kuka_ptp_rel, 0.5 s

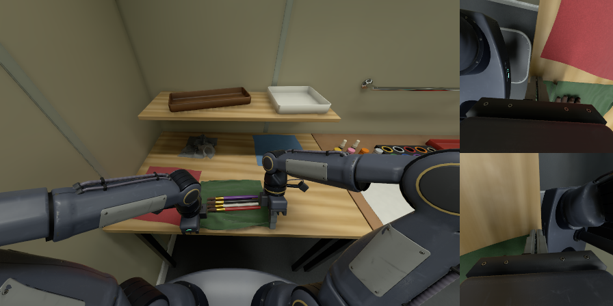R joints -8 19 11 114 -11 81 -60, 279 -144 20, -47 0 -88, -88 0 47, 2. L joints -23 6 10 129 -21 58 -41, 278 113 13, 0 0 -100, 100 6 0, 2. Torso joints 309. Base. Head 0 42. Camera 55 0 550, 74 0 -67, 0 -100 0

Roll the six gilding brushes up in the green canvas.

R: PTP_REL {A1 -1.10, A2 -1.69, A3 1.08, A4 -0.85, A5 -1.26, A6 1.48, A7 -1.49}
R: GRIP(4.4)
L: PTP_REL {A1 0.31, A2 -0.41, A3 0.17, A4 -3.13, A5 2.79, A6 5.03, A7 -2.57}
L: GRIP(4.0)
